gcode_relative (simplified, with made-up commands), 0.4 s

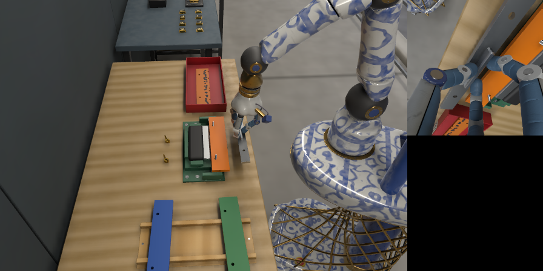R 390 122 90, 6 2 -100, 92 38 6, 19, tips 0 -5 145, 20 14 147, -20 14 148. Base. Camera 237 869 822, 25 -66 -71, -94 -35 -1

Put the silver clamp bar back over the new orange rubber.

G91 G1 X1.1 Y2.0 Z-0.1 A0.0 B0.0 C0.0 S4.8
